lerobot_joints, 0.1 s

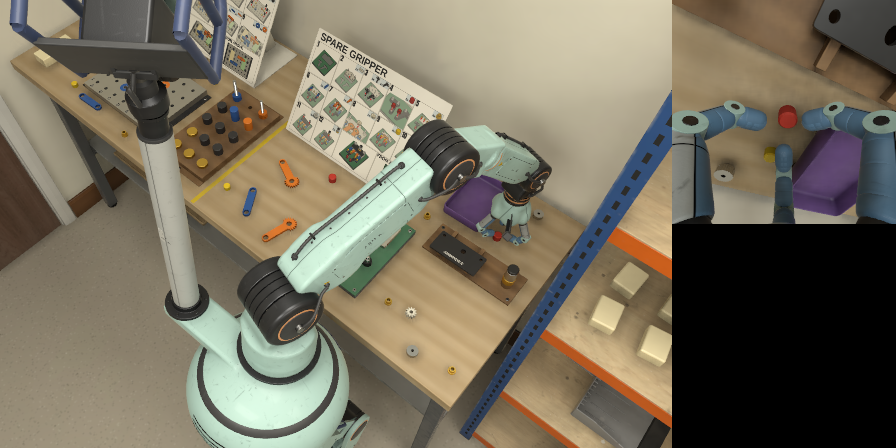R joints 17 52 75 3 46 -102, 563 -176 25, -1 0 -100, 12 99 0, 37, tips 0 -26 132, 23 14 132, -23 13 133. Torso joints 286. Base. Camera -344 -388 1322, 43 35 -83, 64 -77 0
{"j1.pos": 16.7, "j2.pos": 52.0, "j3.pos": 75.4, "j4.pos": 2.7, "j5.pos": 46.4, "j6.pos": -101.5, "grip.pos": 26, "thumb_x.pos": 0.0, "thumb_y.pos": -26.3, "thumb_z.pos": 132.3, "index_x.pos": 23.0, "index_y.pos": 13.6, "index_z.pos": 132.2, "middle_x.pos": -23.0, "middle_y.pos": 13.1, "middle_z.pos": 132.7, "t1.pos": 286.5, "forward.pos": 0.0, "left.pos": 0.0, "turn_left.pos": 0.0}

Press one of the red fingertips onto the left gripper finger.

{"j1.pos": 16.3, "j2.pos": 53.1, "j3.pos": 75.4, "j4.pos": 2.7, "j5.pos": 45.2, "j6.pos": -101.2, "grip.pos": 22, "thumb_x.pos": 0.0, "thumb_y.pos": -23.4, "thumb_z.pos": 132.3, "index_x.pos": 20.0, "index_y.pos": 11.6, "index_z.pos": 132.2, "middle_x.pos": -20.0, "middle_y.pos": 12.1, "middle_z.pos": 132.7, "t1.pos": 286.5, "forward.pos": 0.0, "left.pos": 0.2, "turn_left.pos": 0.0}
